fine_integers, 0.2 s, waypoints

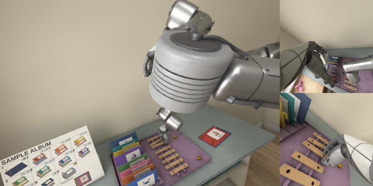R 681 -29 29, 0 0 -100, 79 -61 0, 15, tips 16 35 134, 25 66 135, 6 66 136, -11 60 131. L 609 60 525, 0 0 -100, -100 0 0, 104, tips 9 10 133, 25 -112 135, 6 -113 135, -11 -113 131. Base. Camera 379 609 690, 51 -77 -38, -86 -48 -18
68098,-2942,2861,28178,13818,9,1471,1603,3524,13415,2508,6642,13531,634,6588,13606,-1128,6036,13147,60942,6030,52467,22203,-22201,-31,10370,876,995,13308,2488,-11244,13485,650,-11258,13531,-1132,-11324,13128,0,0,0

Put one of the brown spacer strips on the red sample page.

67374,-3084,5850,28382,13391,-10,48,1703,5423,12715,2307,5532,13128,615,5718,13240,-1130,6105,13146,60892,6032,52494,22215,-22210,-21,10370,876,995,13308,2488,-11244,13485,650,-11258,13531,-1132,-11324,13128,4,-2,-3
